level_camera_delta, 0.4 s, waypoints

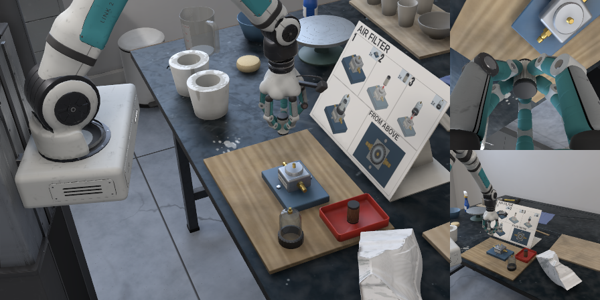R 71 864 1268, 0 100 0, -99 0 -17, 21, tips 0 -18 146, 18 -6 145, 11 15 146, -11 15 146, -18 -6 146. Camera 1825, -5 59 80, 100 8 0

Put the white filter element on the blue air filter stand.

R517507427499500500486t500508496i490503495m494490495r507490494l510504495
